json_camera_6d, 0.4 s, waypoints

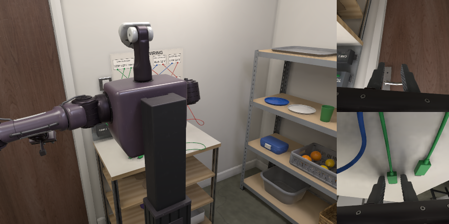R -226 263 1467, -24 96 -14, 88 16 -44, 29. L -622 155 1238, -20 34 92, -96 13 -26, 31. Base. Camera 792, -2 -93 -36
{"right": {"position": [-0.226, 0.263, 1.467], "rotation": [0.401, 0.227, 0.887, 0.884, 0.156, -0.440], "gripper": 0.029}, "left": {"position": [-0.622, 0.155, 1.238], "rotation": [0.205, 0.931, -0.302, -0.957, 0.127, -0.260], "gripper": 0.031}, "base": [0.000, 0.000, 0.000]}

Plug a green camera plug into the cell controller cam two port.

{"right": {"position": [-0.227, 0.266, 1.467], "rotation": [0.404, 0.230, 0.885, 0.882, 0.157, -0.443], "gripper": 0.000}, "left": {"position": [-0.623, 0.155, 1.238], "rotation": [0.204, 0.931, -0.302, -0.957, 0.126, -0.260], "gripper": 0.031}, "base": [0.000, 0.000, 0.000]}
